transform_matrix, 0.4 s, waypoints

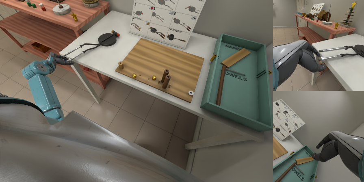R 624 -241 290, 49 11 -87, 84 19 50, 12, tips 15 28 124, 15 67 126, 6 44 74. L 409 612 23, 71 -18 -68, -25 -97 0, 23, tips 15 -21 124, 15 -73 126, 7 -44 73. Base. Head 26 59. Camera 141 30 514, 46 23 -86, 45 -90 0
right matrix: -0.225 0.844 0.487 0.624 0.974 0.195 0.112 -0.241 0.000 0.500 -0.866 0.290; gripper: 0.012; thumb: 0.015 0.028 0.124; index: 0.015 0.067 0.126; middle: 0.006 0.044 0.074
left matrix: 0.657 -0.246 0.713 0.409 -0.166 -0.969 -0.181 0.612 0.735 0.001 -0.678 0.023; gripper: 0.023; thumb: 0.015 -0.021 0.124; index: 0.015 -0.073 0.126; middle: 0.007 -0.044 0.073
base: 0.000 0.000 0.000
head: 0.461 1.037

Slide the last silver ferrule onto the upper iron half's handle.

right gripper: 0.013; thumb: 0.015 0.028 0.125; index: 0.016 0.067 0.126
left matrix: 0.658 -0.247 0.711 0.379 -0.168 -0.969 -0.182 0.620 0.734 0.001 -0.679 0.028; thumb: 0.015 -0.020 0.124; middle: 0.007 -0.044 0.074
